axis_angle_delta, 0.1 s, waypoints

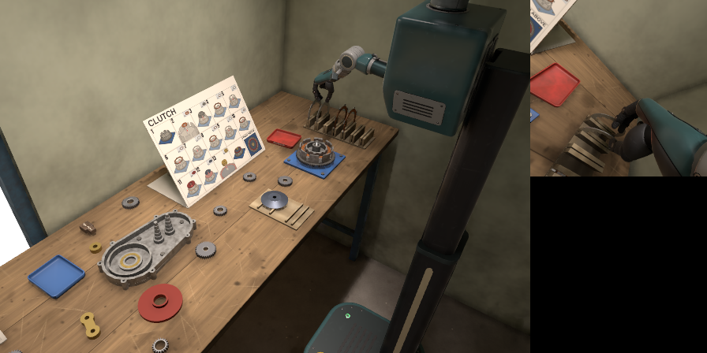R 514 -451 141, -1 -18 -98, 100 1 -1, 16, tips 15 31 124, 23 63 125, 6 62 126, -10 40 66, -22 39 60. Base. Camera -135 881 861, 45 -65 -61, -81 -58 2

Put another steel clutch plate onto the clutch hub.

position: 0.2 -0.4 -2.6; rotation: -0.81 -0.59 -0.01 0.5; gripper: 1.6; thumb: 0.0 0.0 0.0; index: 0.0 0.0 0.0; middle: 0.0 0.0 0.0; ring: 0.0 0.1 -0.1; little: 0.0 0.0 0.0
base: 0.1 0.1 0.0
